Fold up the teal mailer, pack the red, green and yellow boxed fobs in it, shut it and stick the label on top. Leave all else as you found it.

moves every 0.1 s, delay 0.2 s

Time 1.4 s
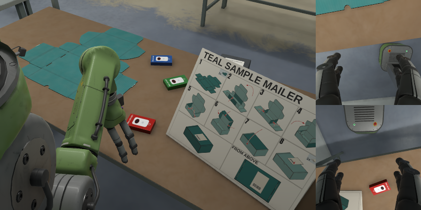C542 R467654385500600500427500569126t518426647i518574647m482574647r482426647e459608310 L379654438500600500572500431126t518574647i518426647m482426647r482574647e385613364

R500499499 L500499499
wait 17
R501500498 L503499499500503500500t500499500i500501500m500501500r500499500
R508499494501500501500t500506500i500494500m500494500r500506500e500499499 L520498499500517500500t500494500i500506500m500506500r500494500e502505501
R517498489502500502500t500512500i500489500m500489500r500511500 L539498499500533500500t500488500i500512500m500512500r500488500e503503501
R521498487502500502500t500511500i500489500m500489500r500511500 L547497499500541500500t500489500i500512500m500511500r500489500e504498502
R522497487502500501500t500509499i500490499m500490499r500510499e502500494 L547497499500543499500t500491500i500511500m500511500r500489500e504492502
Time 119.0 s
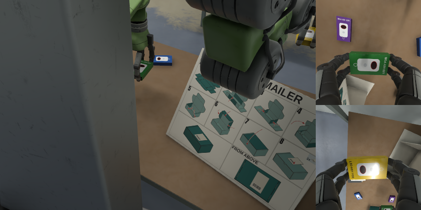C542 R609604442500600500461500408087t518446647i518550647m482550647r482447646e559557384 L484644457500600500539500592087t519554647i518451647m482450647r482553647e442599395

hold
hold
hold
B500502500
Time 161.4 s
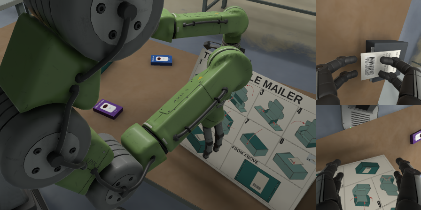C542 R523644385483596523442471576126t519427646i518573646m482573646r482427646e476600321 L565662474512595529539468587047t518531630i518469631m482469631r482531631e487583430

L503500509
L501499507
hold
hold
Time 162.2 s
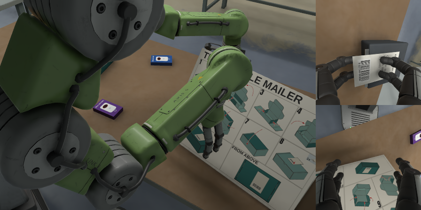C542 R523644385482596523442471576126t519427646i518573646m482573646r482427646e476600321 L567663477513594531538466586047t518531630i518469631m482469631r482531631e489581432

L498498499501500500500
L498498498t500494500i500505500m500505500r500495500
L498498497i500505500m500505500r500495500
L498498497t500497500i500505500m500505500r500495500
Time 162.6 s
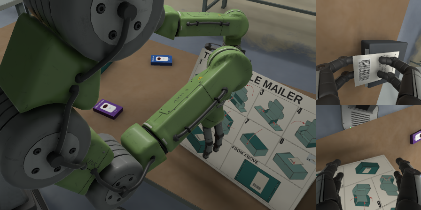C542 R523644385482596523442471576126t519427646i518573646m482573646r482427646e476600321 L567662477513594532538466586038t518527630i518473631m482473631r482527631e489581431

L498497497500500499500t500498500i500505500m500505500r500495500
Lt500498500i500505500m500505500r500495500
L497498498t500497500i500505500m500505500r500495500
L498497498501500500500t500497500i500505500m500505500r500495500
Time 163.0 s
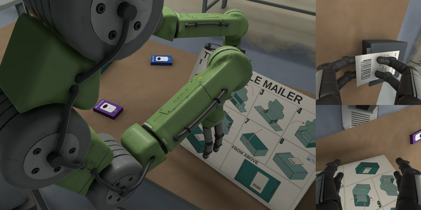C542 R523644385482596523442471576126t519427646i518573646m482573646r482427646e476600321 L566662476514594532538465586029t518524630i518479631m482479631r482521631e487583430

L498498497t500496500i500505500m500505500r500495500
L498499497t500496500i500505500m500505500r500495500
L498498497t500496500i500505500m500505500r500495500
Lt500496500i500505500m500505500r500499500
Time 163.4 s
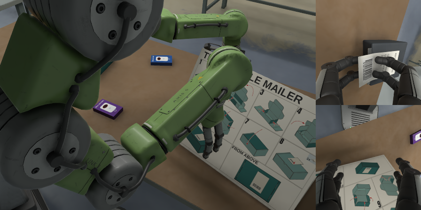C542 R523644385482596523442471576126t519427646i518573646m482573646r482427646e476600321 L566661475514594533538465585018t518519631i518485631m482485631r482516631e486584430

L498498498t500496500i500505500m500505500r500501500
Lt500496500i500505500m500505500
Lt500496500i500505500m500505500
Lt500501500i500501500m500505500
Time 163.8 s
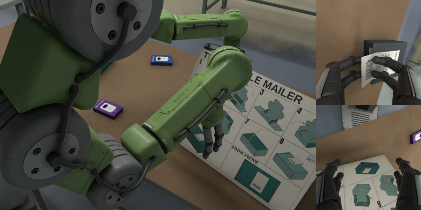C542 R523644385482596523442471576126t519427646i518573646m482573646r482427646e476600321 L565661475514594533538465585008t518514631i518491631m482490631r482515631e486584429

Lt500499498i500502498m500502498r500497498
Lt500496497i500506496m500505496r500493496
Lt500493496i500509494m500507494r500490495
Lt500493497
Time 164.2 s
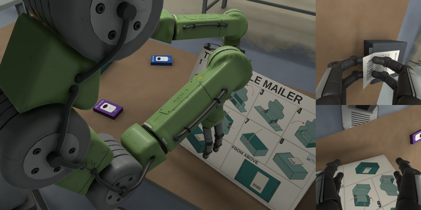C542 R523644385482596523442471576126t519427646i518573646m482573646r482427646e476600321 L566661475514593533538465585005t518514630i518494630m482494630r482515630e486584429

Lt500493497i500506497m500505498r500490496
L498502496500501500500
L497502496i500504499m500503499
L497502496500500500500
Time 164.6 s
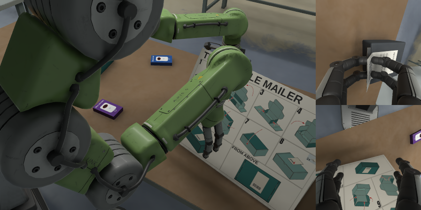C542 R523644385482596523442471576126t519427646i518573646m482573646r482427646e476600321 L566660476514593533538464585000t518512630i518497628m482497628r482513630e486584429

hold
hold
L499498500
L500494503500501500500t500493496m500502499r500490494
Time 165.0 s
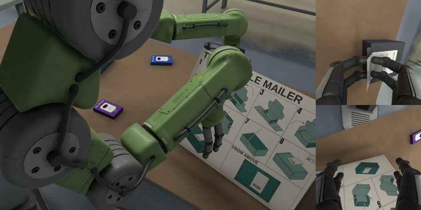C542 R523644385482596523442471576126t519427646i518573646m482573646r482427646e476600321 L566660475515593533538464585000t518512630i518497628m482497628r482513630e485584429

L501489504501500500500
L501484504502500499500m500503499r500493495
L502480505503500498500i500504498r500494497
L502478506504500498500
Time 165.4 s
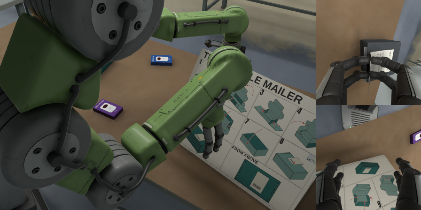C542 R523644385482596523442471576126t519427646i518573646m482573646r482427646e476600321 L567656477515593534538462585000t518510629i518497628m482497628r482510628e486583429

L502475506504500499500
L501471504504500499500
L500466501504500498500
L498463497504500498500
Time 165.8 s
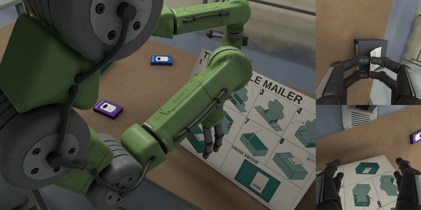C542 R523644385482596523442471576126t519427646i518573646m482573646r482427646e476600321 L568646480517590540537457582000t518510629i518497628m482497629r482509629e484583429

L496461492504500498500
L494464489504500498500
L495477491503500499500
L497490496
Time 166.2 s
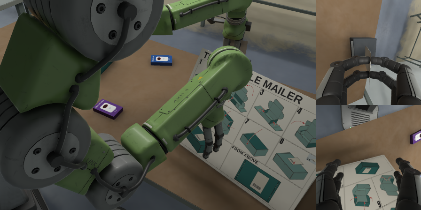C542 R523644385482596523442471576126t519427646i518573646m482573646r482427646e476600321 L567630477520587545535451580000t518510629i518497628m482497629r482509629e481584426

hold
L500499501
hold
hold
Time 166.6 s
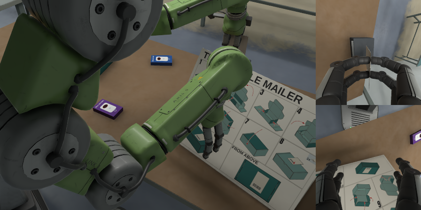C542 R523644385482596523442471576126t519427646i518573646m482573646r482427646e476600321 L566627476520587546535450579000t518510629i518497628m482497629r482509629e480584425

L498499499
hold
L498499499
L498499500
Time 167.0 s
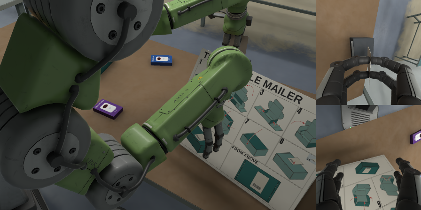C542 R523644385482596523442471576126t519427646i518573646m482573646r482427646e476600321 L566627476520587546535450579000t518510629i518497628m482497629r482509629e480584425

hold
hold
hold
B499503503
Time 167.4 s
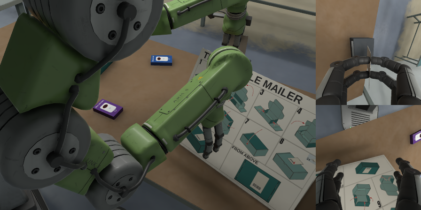C542 R523644385482596523442471576126t519427646i518573646m482573646r482427646e476600321 L566627476520587546535450579000t518510629i518497628m482497629r482509629e480584425

B498510510
B496520520
B494531531
B491541541
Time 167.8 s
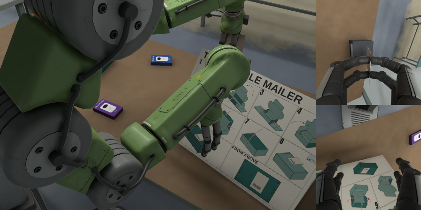C542 R520644389481595523440470574126t519427646i518573646m482573646r482427646e475600325 L561627482519586547533450580000t518510629i518497628m482497629r482509629e475584429

B489549548
B487555554
Lm500503499 B485559559
B484561562
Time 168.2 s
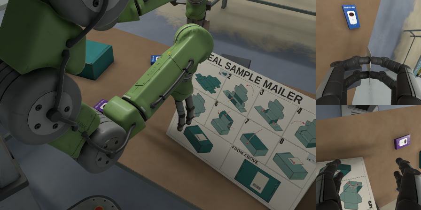C542 R499644416479596520430471565126t519427646i518573646m482573646r482427646e464600345 L526628513512587548522450584000t518510629i518497628m482497629r482509629e450584448

Lr500494496 B484561562
B485559560
B486556557
B488551553
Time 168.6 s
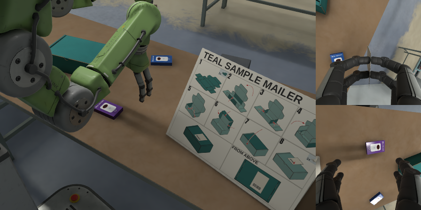C542 R467644443476596516419471551126t519427646i518573646m482573646r482427646e445600368 L476627544504587550506450586000t518510629i518497628m482497629r482509629e413584466

B490545545
B492536536
B494526526
B497515516
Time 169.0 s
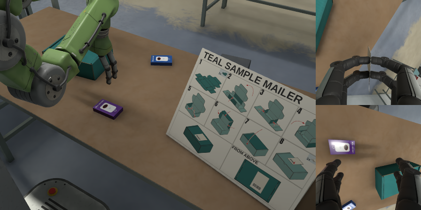C542 R440644461474596512413472540126t519427646i518573646m482573646r482427646e429600383 L434627562497587550494450587000t518510629i518497628m482497629r482509629e384584476

hold
hold
hold
hold
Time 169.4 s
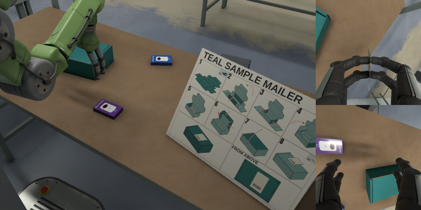C542 R435644463473596511412471537126t519427646i518573646m482573646r482427646e426600385 L427627564495587550492450586000t518510629i518497628m482497629r482509629e378584477

hold
hold
hold
hold
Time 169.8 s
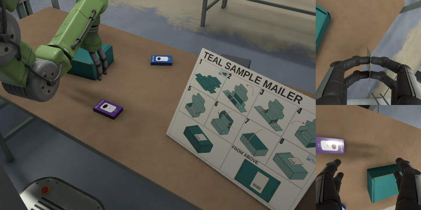C542 R435644463473596511412471537126t519427646i518573646m482573646r482427646e426600385 L427627564495587550492450586000t518510629i518497628m482497629r482509629e378584477

hold
R509503516 L497502477502506500500
R516506534 L492504455504512499500
R518506541 L489507446505515499500
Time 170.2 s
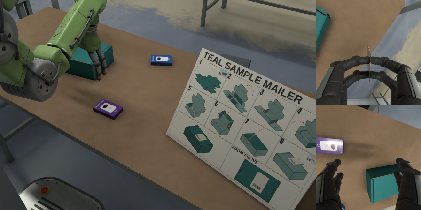C542 R436645466473596511412471537126t519427646i518573646m482573646r482427646e427601388 L427627561497586551495449586000t518510629i518497628m482497629r482509629e376586474

R518505541 L489507447506516499500
R519506541 L490509447507518499500
R520507542 L491511448507519499500
R519507541 L493513452506519500500
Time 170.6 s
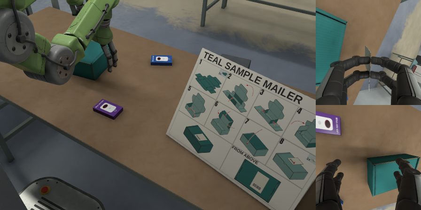C542 R445648484473596511412471537126t519427646i518573646m482573646r482427646e434601406 L423631539511581557513442580000t518510629i518497628m482497629r482509629e359598454

R520506541 L495514457505517500500
R520506541501501500500 L497514465503510499500
R518506539 L498515473
R511503524 L499517485500501500500
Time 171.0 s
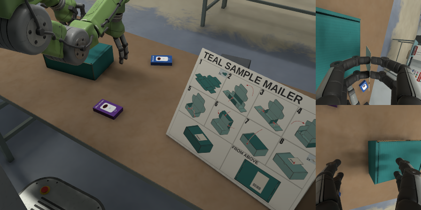C542 R453651501472596511412471538126t519427646i518573646m482573646r482427646e441597424 L421636521525577559530436571000t518510629i518497628m482497629r482509629e344603440

R504500508 L499518493
L497516494
R498499499 L496514490
R493501501 L495515487
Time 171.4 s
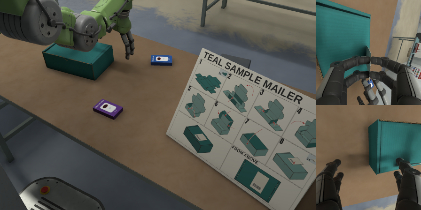C542 R456652508473596511412470538126t519427646i518573646m482573646r482427646e444595429 L420644517525577559531436570000t518510629i518497628m482497629r482509629e340604437

R486502505 L494516487
R481505508 L495516488
R478508509 L495516490
R480510507 L497510494
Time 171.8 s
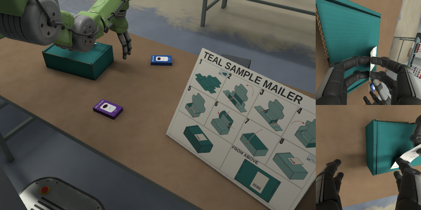C542 R451653510473596512412471538126t519427646i518573646m482573646r482427646e442595430 L418650512525577559531436570000t518510629i518497628m482497629r482509629e336605435

R485510505 L499503497
R492512502
R497511500
R499510499
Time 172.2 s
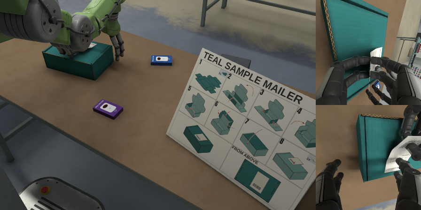C542 R445658513473596511412471538126t519427646i518573646m482573646r482427646e440596432 L418653510525577559531436570000t518510629i518497628m482497629r482509629e335605434

R500507499
R500506499
R499505498t500500501i500498501
hold
